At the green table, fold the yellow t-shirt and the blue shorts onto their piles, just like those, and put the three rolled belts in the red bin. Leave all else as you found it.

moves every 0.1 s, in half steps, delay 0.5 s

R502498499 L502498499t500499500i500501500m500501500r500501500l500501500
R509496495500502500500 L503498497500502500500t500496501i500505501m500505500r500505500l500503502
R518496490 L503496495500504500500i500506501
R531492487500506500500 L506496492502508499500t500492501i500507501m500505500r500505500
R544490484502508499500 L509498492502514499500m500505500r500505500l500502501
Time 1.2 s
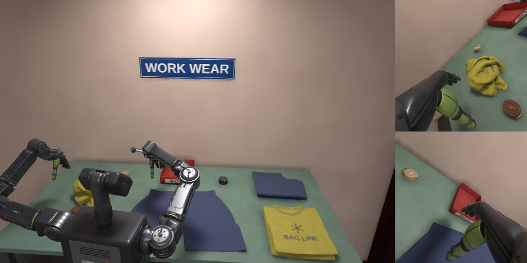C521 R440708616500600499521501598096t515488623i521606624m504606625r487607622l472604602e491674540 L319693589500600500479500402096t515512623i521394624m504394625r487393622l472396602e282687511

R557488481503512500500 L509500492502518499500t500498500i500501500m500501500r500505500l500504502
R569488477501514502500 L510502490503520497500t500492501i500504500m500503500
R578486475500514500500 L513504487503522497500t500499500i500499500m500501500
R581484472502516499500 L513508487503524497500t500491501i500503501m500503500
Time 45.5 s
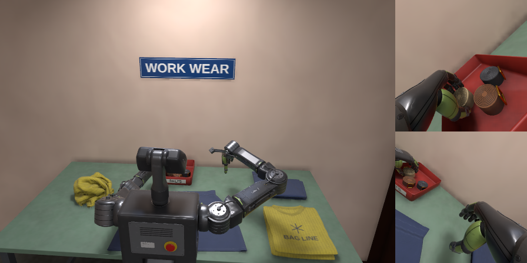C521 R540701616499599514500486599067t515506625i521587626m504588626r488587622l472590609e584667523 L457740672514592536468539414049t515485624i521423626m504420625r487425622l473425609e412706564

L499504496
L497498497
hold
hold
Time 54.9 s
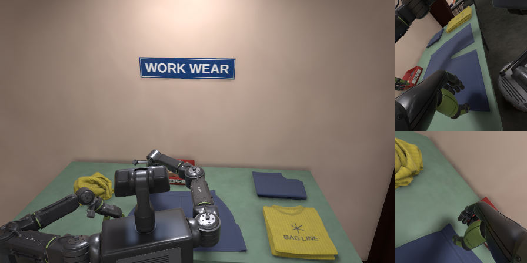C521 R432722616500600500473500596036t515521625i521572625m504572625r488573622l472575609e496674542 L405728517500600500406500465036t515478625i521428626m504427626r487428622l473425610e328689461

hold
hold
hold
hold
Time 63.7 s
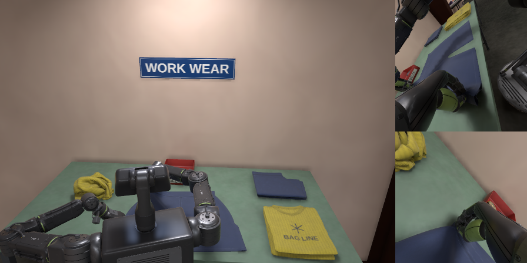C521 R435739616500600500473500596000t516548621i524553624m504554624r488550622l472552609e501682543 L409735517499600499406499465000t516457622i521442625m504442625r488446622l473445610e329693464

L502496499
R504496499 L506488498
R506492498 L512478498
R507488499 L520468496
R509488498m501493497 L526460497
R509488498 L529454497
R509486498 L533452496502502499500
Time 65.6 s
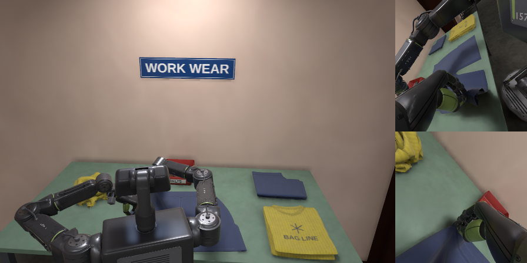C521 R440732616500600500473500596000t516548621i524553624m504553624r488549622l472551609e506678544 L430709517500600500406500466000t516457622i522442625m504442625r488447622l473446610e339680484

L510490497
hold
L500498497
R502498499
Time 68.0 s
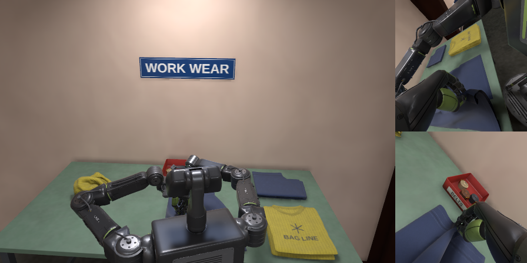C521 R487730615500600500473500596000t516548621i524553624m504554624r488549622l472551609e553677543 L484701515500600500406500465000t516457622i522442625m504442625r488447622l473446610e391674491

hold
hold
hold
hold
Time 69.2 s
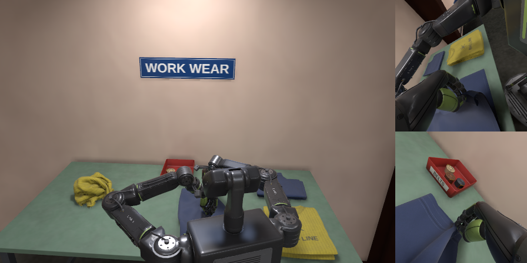C521 R514730614500600500473500596000t516548621i524553624m504554624r488549622l472551609e580677542 L512701515500600500406500465000t516457622i522442625m504442625r488447622l473446610e418674491

hold
R503498497 L506502498
R505500496 L513506497
R506502498 L522510498
R509504498 L527514498
R510504497 L533520499
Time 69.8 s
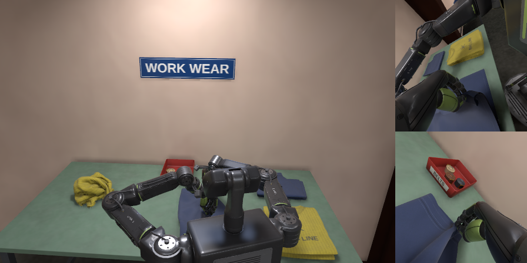C521 R514730614500600500473500596000t516548621i524553624m504554624r488549622l472551609e580677542 L511701515500600500406500465000t516457622i522442625m504442625r488447622l473446610e418674491

R510506497 L538524499
R509506495 L540524498
R509506495 L537526498
R510506497 L536528499
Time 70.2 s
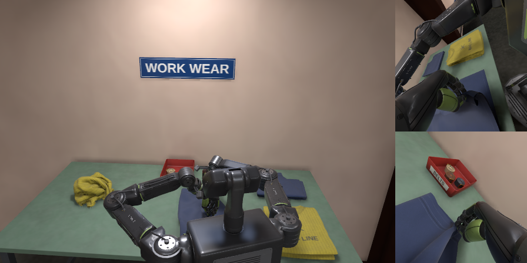C521 R514730614500600500473500596000t516548621i524553624m504553624r488549622l472551609e581677542 L514703515500600500406500465000t516457622i522442625m504442625r488447622l473446610e421675493

R509508495i496486494 L536528499
R507508496 L536528499
R507508496t503519490 L536530499
R507508496i499484493 L533530499
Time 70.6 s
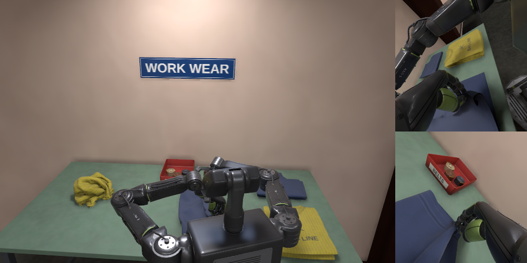C521 R516732614500600500473500596000t516548621i524553624m504553624r488549622l472551609e583678542 L522709515500600500406499465000t516457622i522442625m504442625r488447622l473446610e427677498

R506508495 L531532500
R503508495 L531532500
R503508495t504518491 L533534499
R505510496 L530534499
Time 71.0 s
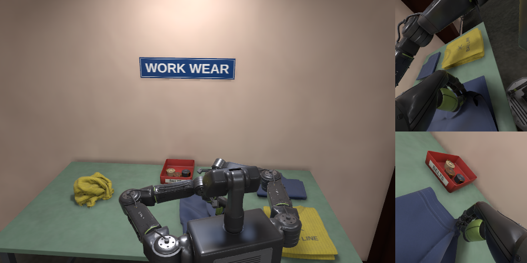C521 R518734614500600500473500596000t514550620i520555625m504552624r488549622l472551609e585679542 L530716515499600500406499465000t516457622i522442625m504442625r488447622l473446610e434680503

R503510497 L530534499
R503510497m501494497 L528536500
R503508497r500499500 L526538500e519516508
R505508496 L520540499e517520504
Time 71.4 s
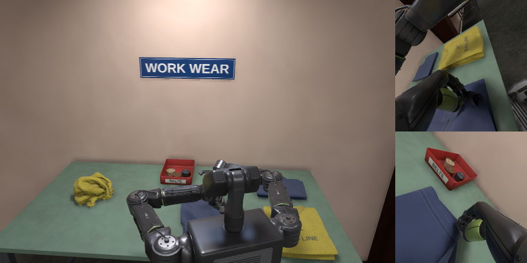C521 R520737613500600500473500596000t514550620i521554625m504552624r488549622l472551609e587680542 L537723516499600499406499465000t516457622i522442625m504442625r488447622l473446610e440684506

R503510495m500494497 L517538499
R502508496t504518490 L512534498502498499500
R500508497 L509530498
R500504497l500499500 L506522498
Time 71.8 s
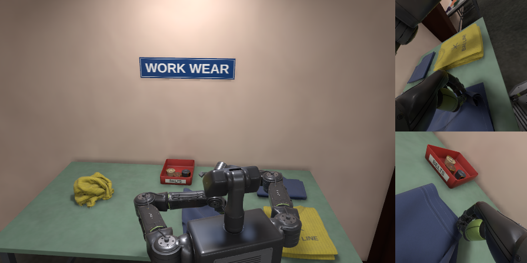C521 R520739613500600500473500596000t514551620i521554625m504552624r488549622l472551609e587681542 L544731516499600499406499465000t516457622i522442625m504442625r488447622l473446610e446688508

R499502496 L503516497
R497500497 L499508498
hold
R499498498
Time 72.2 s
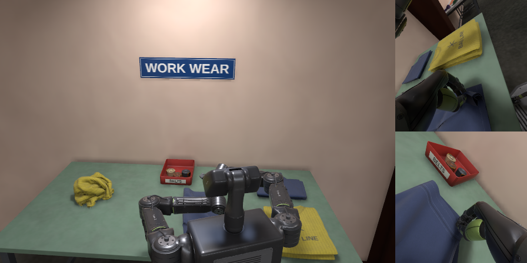C521 R521741613500600500473500596000t514551620i521554625m504552624r488548622l472551609e588682542 L547739516500600500406499465000t516457622i522442625m504442625r488447622l473446610e448692508

hold
hold
hold
hold
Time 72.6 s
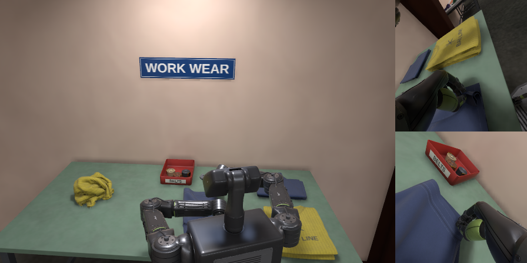C521 R521743612500600500473500596000t514551620i521554625m504552624r488548622l472550609e588682542 L548743516500600500406500465000t516457622i522442625m504442625r488447622l473446610e449695508

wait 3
Rt504517490r500501500l500501500 Lt503476488
Rt503506496i499492496m500501499r499507501l499506501 Lt501487494i498508496m500503498r500495500l499495500
Rt502485502i500509500m500511501r499516501l498517501 Lt500507500i499494499m500492500r500490500l499487501
Rt501473505i500516501m500517502r500524500l500523500 Lt499522502i499485500m500485500r500480500l498481500
Rt501473505i500513500m500520502 Lt499526502i500483500m500486500l500487500
Rt500479502i500513500m500515500r501511499 Lt499520502i500488501m500490500r500489500l501492499
Rt500490500m500508500r500504499l501505499 Lt500508500i500496500r500495500l502494499
Rm500502500 Lt500501500
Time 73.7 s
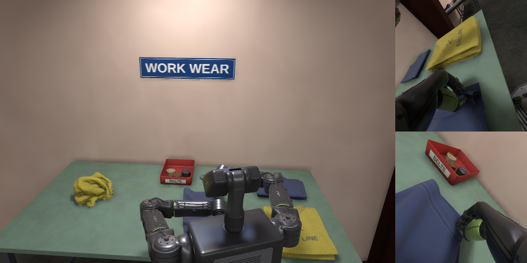C521 R521743613500600500473500596000t514550620i521555625m504553624r487552622l472554610e588682542 L548743516500600500406500465000t516457622i521442625m504441625r488445622l472443610e449695508

Rr500501500
hold
hold
hold
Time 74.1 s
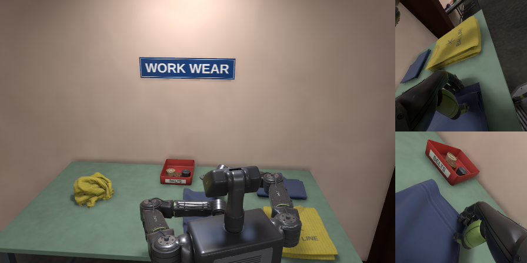C521 R521743613500600500473500596035t515522624i521571625m504574625r488574622l472574610e588682542 L548743516500600500406500465040t515481624i521425625m504426625r488427622l472427610e449695508

hold
hold
R497496497 L497498497
hold
L497498497
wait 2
R500490497 L500486497
R500480497 L503474497
R500466497 L506460498500502500500
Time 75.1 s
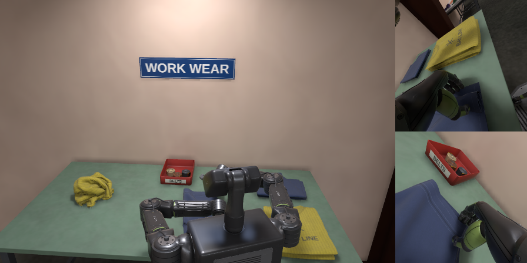C521 R521742612500600500473500596040t515519624i521574625m504574625r488575622l473577609e588682542 L548743516500600500406500465040t515481624i521425625m504425625r488425622l473423609e449695508

R502458496502500499500 L504450499
R505456496502502499500 L503446503500496500500
R507458496 L498450507500490500500
R513458497500502500500 L490452510500488500500
R517458496500504500500 L486454514502488499500
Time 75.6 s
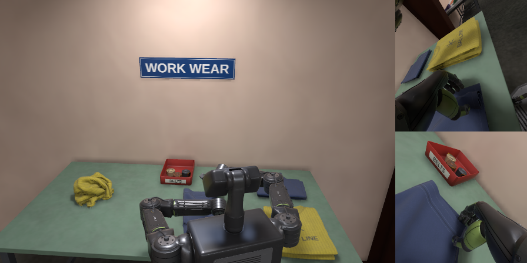C521 R521740613500600500473500596040t515519624i521574625m504574625r488575622l473577609e588680542 L548739516500600500406500465040t515481624i521426625m504425625r488425622l473423609e449692509

R523462497500504500500 L480454519502488499500
R526462497 L471456524500486500500e478470495
R532464497500504500500 L465458529500486500500
R536464499 L460462533500486500500
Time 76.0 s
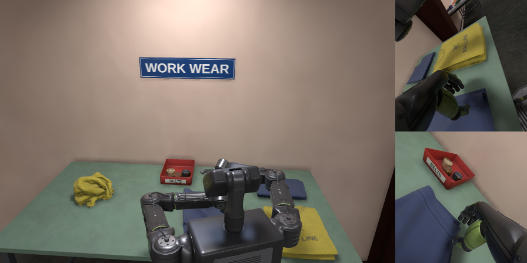C521 R522732612500600500474500597040t515519624i521574625m504574625r488575622l473577609e589677542 L549730517500600500407500462040t515481624i521426625m504425625r488425622l473423609e450687510

R540468498500504500500 L454466538500488500500
R546470499 L446466542500488500500
R550472498500504500500 L440470547500486500500
R553474498 L435476551500486500500
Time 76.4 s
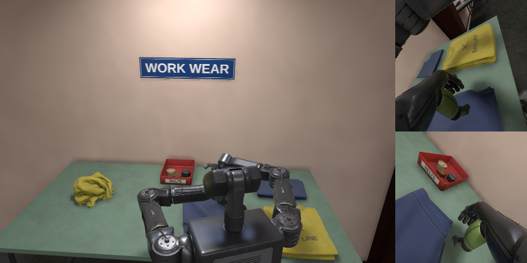C521 R528723612500600500477500597040t515519624i521574625m504574625r488575622l473577609e595672540 L544719523500600500412500452040t515481624i521426625m504425625r488425622l473423609e445680508

R554478500 L433482550500488500500
R550482498500504500500 L436486548500490500500
R540486498 L448490538500492500500
R527490498 L463494528500494500500
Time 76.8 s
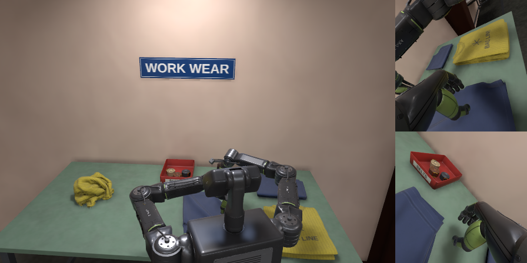C521 R537717612500600501479499598040t515519624i521574625m504574625r488575622l473577609e603670538 L533712532500600500417500444040t515481624i521426625m504425625r488425622l473423609e438677505

R513494497 L480496514
hold
hold
hold
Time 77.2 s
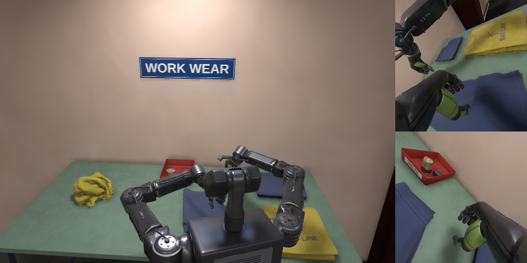C521 R549713612500600501482499598040t515519624i521574625m504574625r488575622l473577609e610669535 L520709543500600500422500437040t515481624i521426625m504425625r488425622l473423609e431678501

L494504499500494500500t500506500i500494500m500494500r500494500l500495500
L485510504500490500500e488496492
L475518508502484499500l500495500e487502490
L468522511503478500500
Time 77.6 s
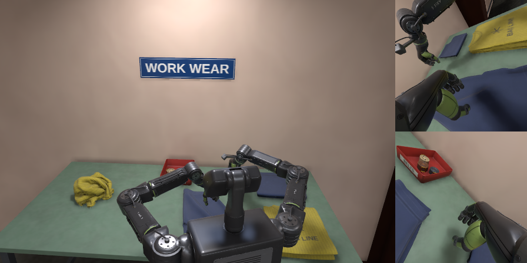C521 R551713612500600500482499598040t515519624i521574625m504574625r488575622l473577609e611669535 L516709546500600499424500436040t515481624i521426625m504425625r488425622l473423609e430678500

L465526514501476502500
L463526515500476500500
R500498497 L465526514500476500500
L466526512500476500500
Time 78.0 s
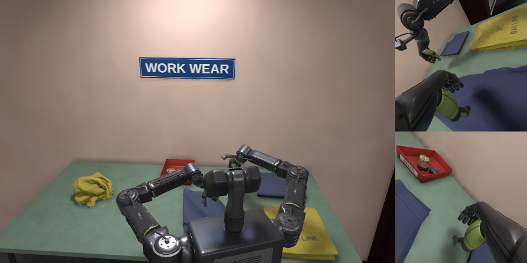C521 R551713612500600500482500598040t515519624i521574625m504574625r488575622l473577609e611669535 L513711547500600500428500430051t515486624i521420625m504420625r488420622l473418609e428678499

L466526515502476499500
L466526515503476500500
L465526514501476502500
L466526512500476500500
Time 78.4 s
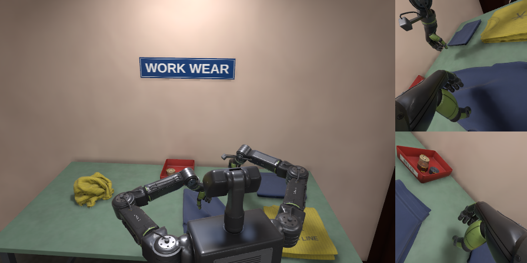C521 R551713613500600500482499598040t515519624i521574625m504574625r488575622l473577609e611669535 L506717551500600500442500419052t515487624i521420625m504419625r488419622l473417609e424680496

L466526515500476500500
L466526515500476500500
L472518510501482502500
L481512505503488500500
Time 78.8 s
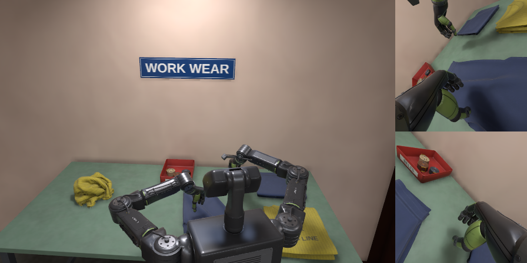C521 R551713612500600500482499598040t515519624i521574625m504574625r488575622l473577609e611669535 L499723554500600500457500410052t515487624i521420625m504419625r488419622l473417609e422683494

L491504502502494499500
L497500500500498500500
hold
L500498497
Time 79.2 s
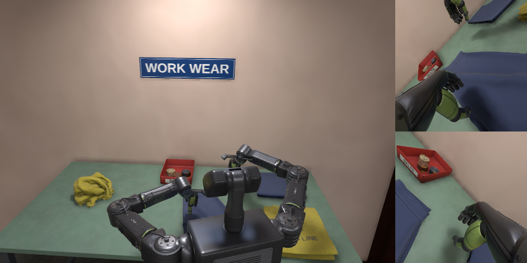C521 R551713612500600500482500598040t515519624i521574625m504574625r488575622l473577609e611669535 L493729557500600500472500404052t515487624i521420625m504419625r488419622l473417609e420686493

hold
R497498497
R495500494497502503500
R490504488494502508500
